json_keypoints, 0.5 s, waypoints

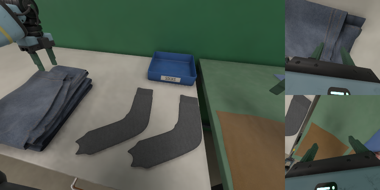R 554 -347 1015, 13 1 -99, 70 -71 9, 100. L 599 507 953, -15 2 -99, 99 -4 -15, 55. Base. Head 10 45. Camera 221 14 1224, 70 12 -71, 17 -98 0
{"right": {"points": [538.1, -347.2, 1133.8, 511.6, -304.1, 1009.5, 596.2, -388.9, 1020.3]}, "left": {"points": [616.6, 504.8, 1072.0, 636.0, 505.4, 947.8, 561.8, 508.4, 958.9]}, "base": [0.0, 0.0, 0.000], "head": [0.174, 0.787]}

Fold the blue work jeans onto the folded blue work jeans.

{"right": {"points": [538.0, -347.1, 1133.9, 511.6, -304.0, 1009.6, 596.2, -388.8, 1020.3]}, "left": {"points": [614.2, 505.3, 1041.2, 638.7, 505.4, 917.9, 564.0, 508.5, 925.9]}, "head": [0.173, 0.788]}
